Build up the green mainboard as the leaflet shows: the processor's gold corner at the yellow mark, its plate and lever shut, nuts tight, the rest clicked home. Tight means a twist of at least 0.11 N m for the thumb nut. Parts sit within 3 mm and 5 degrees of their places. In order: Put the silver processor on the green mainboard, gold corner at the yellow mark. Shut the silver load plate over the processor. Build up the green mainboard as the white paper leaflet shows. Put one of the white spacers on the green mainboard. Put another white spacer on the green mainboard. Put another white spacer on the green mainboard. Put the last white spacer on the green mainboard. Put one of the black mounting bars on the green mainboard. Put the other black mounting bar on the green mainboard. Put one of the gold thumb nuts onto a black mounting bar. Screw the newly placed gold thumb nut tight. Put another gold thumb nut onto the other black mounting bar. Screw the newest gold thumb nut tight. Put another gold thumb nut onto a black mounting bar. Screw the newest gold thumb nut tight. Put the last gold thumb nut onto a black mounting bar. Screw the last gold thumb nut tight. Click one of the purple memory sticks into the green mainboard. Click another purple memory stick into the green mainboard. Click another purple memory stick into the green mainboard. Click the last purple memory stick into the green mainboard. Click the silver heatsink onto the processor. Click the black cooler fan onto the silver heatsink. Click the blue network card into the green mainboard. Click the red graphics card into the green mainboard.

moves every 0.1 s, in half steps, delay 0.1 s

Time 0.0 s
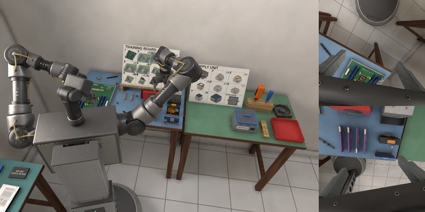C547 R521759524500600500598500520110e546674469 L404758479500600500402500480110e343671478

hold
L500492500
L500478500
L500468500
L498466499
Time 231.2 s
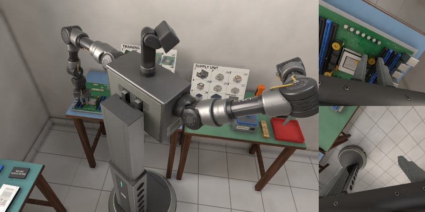C547 R647710428500600500574500433110e617625374 L380815543500600500402500481021e382684556

hold
hold
L498500499500508500500
L498500499500550500495
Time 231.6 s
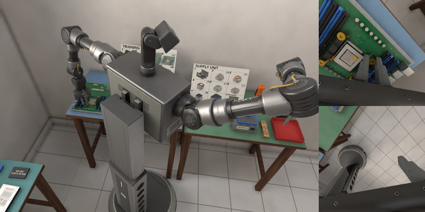C547 R647710428500600500574500433110e617625374 L380815543500600500408500462014e382684556

L500500500500594500500
L500500500500614500500
L500500500500616500500
L500500500500616500500
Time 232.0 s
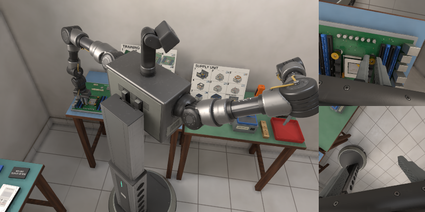C547 R647710428500600500574500433110e617625374 L380816543501600500405501530014e382684556

L498500499500618500500
L498500499500616500500
L498500499500618500500
L498500499500618500500
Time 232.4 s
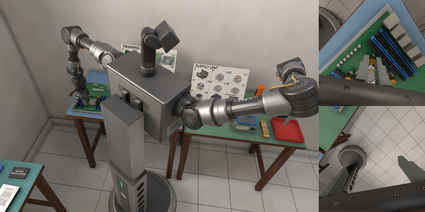C547 R647710428500600500574500433110e617625374 L380816543501600500462500593014e383684556

L498500499500620500500
L500500500502616501500
L500500500502618501500
L500500500500618500500
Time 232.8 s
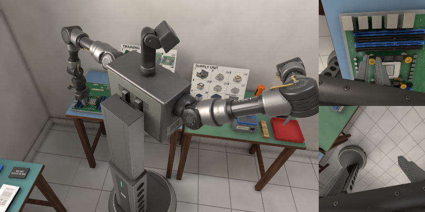C547 R647710428500600500574500433110e617625374 L380816543500600500549500587014e383684556

L498500499500618500500
L498500499500618500500
L498500499500616500500
L498500499500618500500
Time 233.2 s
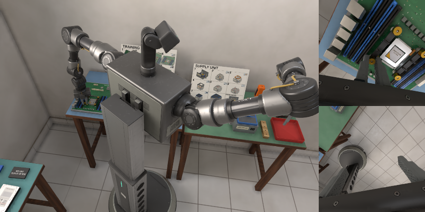C547 R647710428500600500574500433110e617625374 L380816543500600500600500506014e383685556

L498500499500616500500
L498500499500618500500
L498500499500616500500
L500500500500618500500
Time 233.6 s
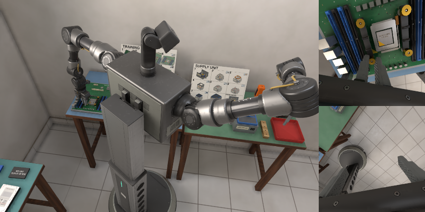C547 R647710428500600500574500433110e617625374 L380816543500600500568500426014e383685556

L500500500500618500500
L498500499500618500500
L498500499500610500510
L498500499499568502507
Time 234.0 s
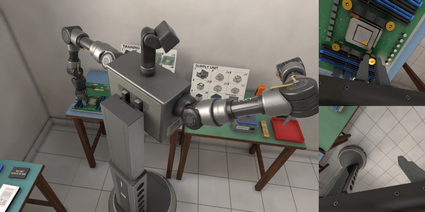C547 R647710428500600500574500433110e617625374 L380816543501600500497500400014e383685557

L498500499499522502500
hold
L502500501501492498500
L502500501500450500500
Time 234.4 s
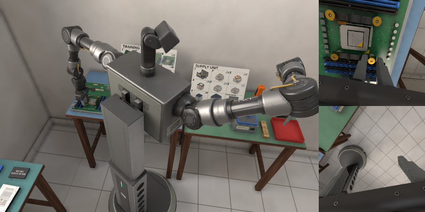C547 R647710428500600500574500433110e617625374 L379816542500600500478500402021e383685557

L501500498500406500500
L500498500500388500500
L500500500500382500500
L500500500500382500500
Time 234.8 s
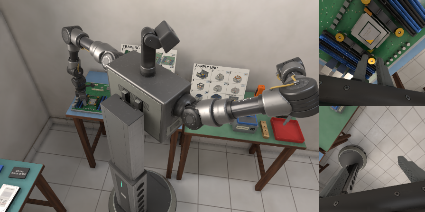C547 R647710428500600500574500433110e617625374 L379816542500600500545500411021e383685557

L500500500500384500500
L500500500502382501500
L500500500502384501500
L501500498500382500500
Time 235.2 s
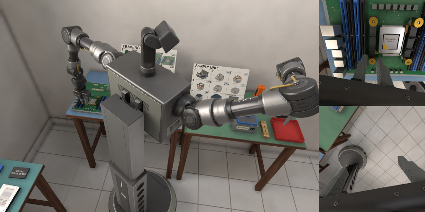C547 R647710428500600500574500433110e617625374 L379816542500600500598500478021e383685556

L500500500500382500500
L500500500500382500500
L500500500500382500500
L500500500500384500500
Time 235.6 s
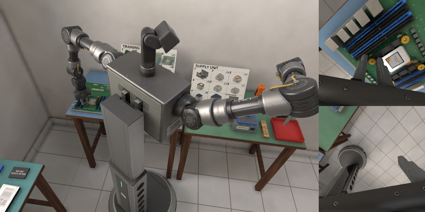C547 R647710428500600500574500433110e617625374 L379816542500600500578500562021e383685556

L500500500500382500500
L500500500500382500500
L500500500500382500500
L500498500500382500500
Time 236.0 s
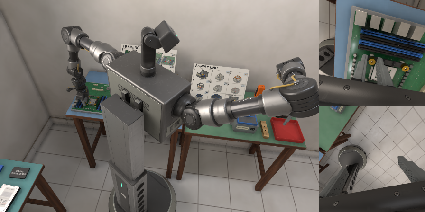C547 R647710428500600500574500433110e617625374 L379816542500600500500500600021e383685556

L500498500500384500500
L500500500500384500500
L500500500500382500500
L500500500500382500500
